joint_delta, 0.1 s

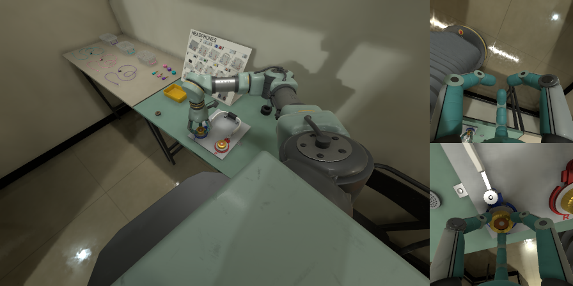R joints 67 53 -77 105 -139 107 55, 466 -293 41, 0 0 -100, -79 62 0, 37, tips 0 -27 146, 23 13 146, -22 14 146. L joints 74 80 -60 134 -127 128 74, 314 370 200, 0 0 -100, 42 91 0, 22, tips 0 19 133, 17 -10 132, -17 -9 133. Torso joints 360. Base. Head -41 55. Camera 79 -47 583, 42 -37 -82, -66 -75 0

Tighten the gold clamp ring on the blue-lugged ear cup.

R500500501501500500502506t500496500i503502501m496502501 L500500500500500500500501t500499500i500500500m500500500 B500500500 E501500
